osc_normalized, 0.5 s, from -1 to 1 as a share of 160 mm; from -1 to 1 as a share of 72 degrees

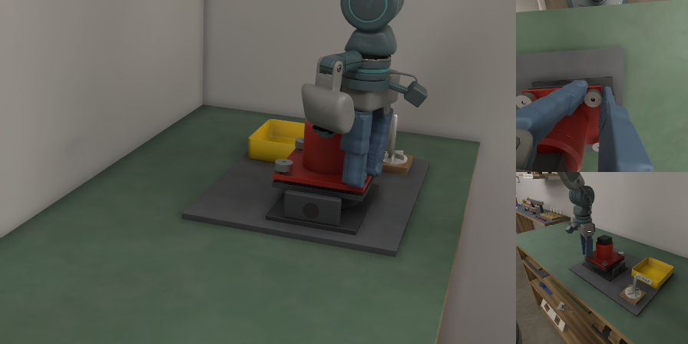R 509 154 90, 0 1 -100, 7 100 1, 25. Camera 40 1086 488, 53 -77 -36, -82 -58 4

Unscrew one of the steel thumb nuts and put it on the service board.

[-0.026, 0.009, 0.000, -0.001, -0.002, 0.174, 0.11]
